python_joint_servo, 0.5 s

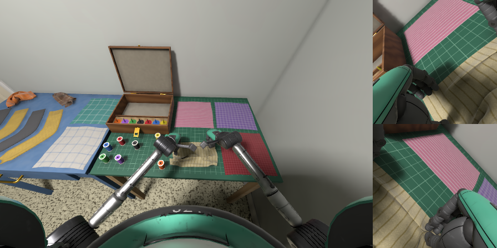R joints 3 20 -24 103 11 -59 15, 450 -126 14, 0 3 -100, 97 24 1, 1, tips 15 32 124, 21 46 124, 4 50 124, -12 47 122, -27 49 110. L joints 5 14 -36 105 -6 -67 35, 423 49 23, 0 -2 -100, -99 10 0, 52, tips 15 -14 124, 21 -80 126, 4 -80 126, -13 -81 121, -28 -83 110. Torso joints 358. Base. Head 0 48. Camera 91 0 612, 65 0 -76, 0 -100 0
right.servo_j([0.056, 0.349, -0.415, 1.795, 0.197, -1.026, 0.261])
right.gripper.move(0.001)
right.move_thumb(0.015, 0.032, 0.124)
right.move_index(0.021, 0.046, 0.124)
right.move_middle(0.004, 0.050, 0.124)
right.move_ring(-0.012, 0.047, 0.122)
right.move_little(-0.027, 0.049, 0.110)
left.servo_j([0.085, 0.252, -0.629, 1.833, -0.109, -1.170, 0.619])
left.gripper.move(0.052)
left.move_thumb(0.015, -0.014, 0.124)
left.move_index(0.021, -0.080, 0.126)
left.move_middle(0.004, -0.080, 0.126)
left.move_ring(-0.013, -0.081, 0.121)
left.move_little(-0.028, -0.083, 0.110)
torso.move(0.358)
base.move(0.000, 0.000, 0.000)
head.move(0.000, 0.839)

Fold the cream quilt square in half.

right.servo_j([0.056, 0.348, -0.416, 1.791, 0.197, -1.023, 0.261])
right.gripper.move(0.000)
right.move_thumb(0.015, 0.037, 0.123)
right.move_index(0.021, 0.043, 0.123)
right.move_middle(0.004, 0.049, 0.124)
right.move_ring(-0.012, 0.046, 0.122)
left.servo_j([0.079, 0.253, -0.634, 1.809, -0.118, -1.133, 0.623])
left.move_thumb(0.015, -0.013, 0.124)
